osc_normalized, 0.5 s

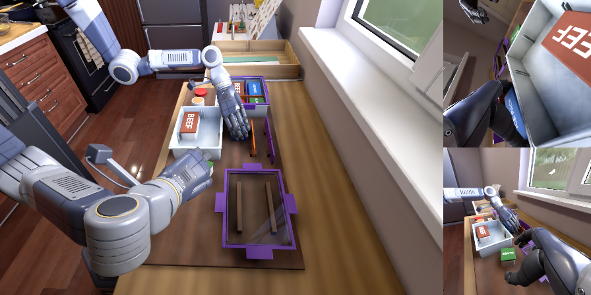R 423 -153 146, -25 56 -79, 74 64 21, 61, tips 15 9 125, 24 85 125, 6 85 126, -10 40 66, -21 39 60. L 548 134 37, 40 5 -92, -10 99 1, 96, tips 15 22 117, 21 -116 118, 4 -116 120, -13 -116 116, -28 -113 96. Base. Camera 529 -445 513, -4 70 -71, 100 3 -3

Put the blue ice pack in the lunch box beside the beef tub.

[0.000, 0.000, 0.000, 0.000, 0.000, 0.000, -0.27, 0.000, 0.000, 0.000, 0.000, 0.000, 0.000, 0.000, 0.000, 0.000, 0.000, 0.000, 0.000, 0.000, 0.000, 0.000, 0.004, -0.004, 0.016, 0.000, 0.000, 0.000, -1.00, 0.003, -0.055, 0.021, -0.001, 0.032, 0.010, 0.000, 0.036, 0.010, 0.001, 0.048, 0.028, -0.001, 0.044, 0.037, 0.000, 0.000, 0.000]
